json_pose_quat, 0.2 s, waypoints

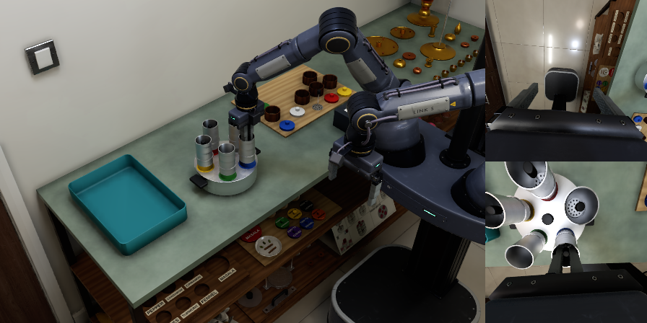R 377 -489 976, 0 0 -100, -100 -5 0, 12. L 445 -33 1129, 0 0 -100, 0 -100 0, 110. Base. Camera 1230 483 2011, -49 -57 -66, -75 66 -2
{"right": {"position": [0.377, -0.489, 0.976], "rotation": [0.001, 0.726, -0.687, 0.000], "gripper": 0.012}, "left": {"position": [0.445, -0.033, 1.129], "rotation": [0.001, -1.000, 0.000, 0.001], "gripper": 0.110}, "base": [0.000, 0.000, 0.000]}

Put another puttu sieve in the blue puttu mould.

{"right": {"gripper": 0.022}}
